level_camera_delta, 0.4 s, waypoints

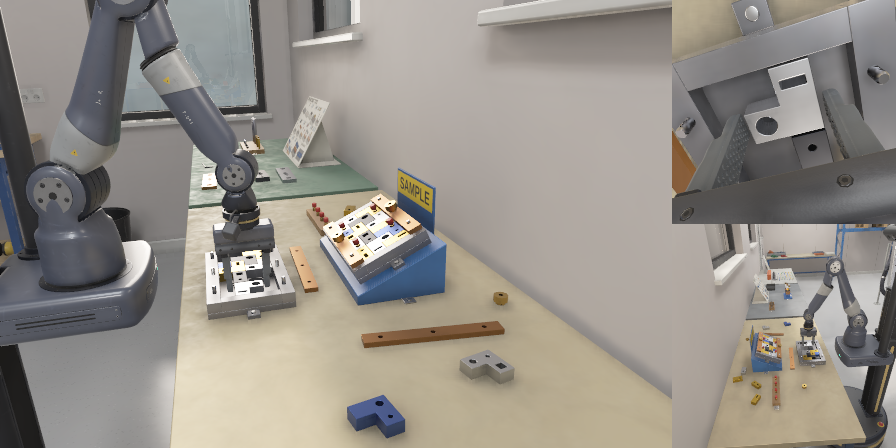R -185 419 896, 0 100 0, -97 0 -25, 60. Base. Camera 457, -1 32 95, 100 3 0

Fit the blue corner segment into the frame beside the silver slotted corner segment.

R529443452501500500525 B500500500
